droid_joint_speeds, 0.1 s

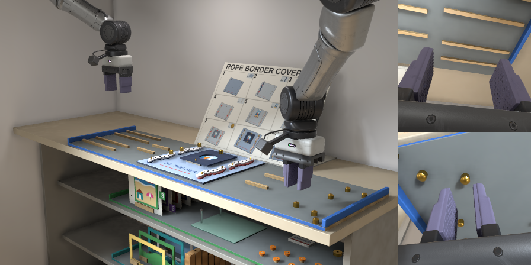R joints -22 63 -48 110 21 -48 56, 119 -376 67, 0 0 -100, -2 100 0, 22. L joints -4 77 -63 135 26 -61 72, 151 340 197, 0 0 -100, -2 100 0, 67. Torso joints 685. Base. Camera -747 -977 415, 67 71 -22, 72 -69 0

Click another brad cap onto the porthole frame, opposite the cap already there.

[0.02, -0.05, -0.01, -0.07, 0.00, 0.02, -0.03, 0.77, 0.00, 0.01, 0.00, 0.00, 0.00, 0.00, 0.00, 0.29, -0.001, 0.000, 0.000, 0.00]
